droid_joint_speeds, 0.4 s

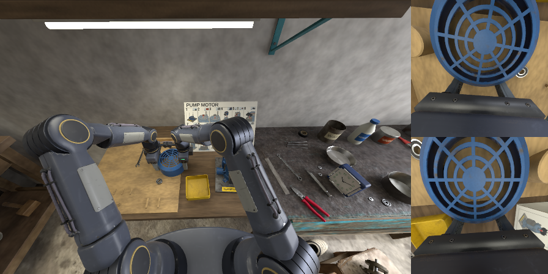R joints -36 66 -6 70 -14 56 -48, 504 94 901, 0 -1 -100, 100 0 0, 67. L joints 10 42 7 94 -34 48 -71, 504 247 900, 0 0 -100, -100 0 0, 67. Torso joints 562. Base. Camera 54 -1 1576, 69 -2 -73, -3 -100 0

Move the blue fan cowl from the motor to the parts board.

[-0.01, 0.00, -0.01, 0.00, -0.01, 0.00, 0.01, 0.05, -0.01, 0.01, -0.01, 0.00, -0.01, 0.00, 0.02, 0.06, 0.000, 0.000, 0.000, 0.000]
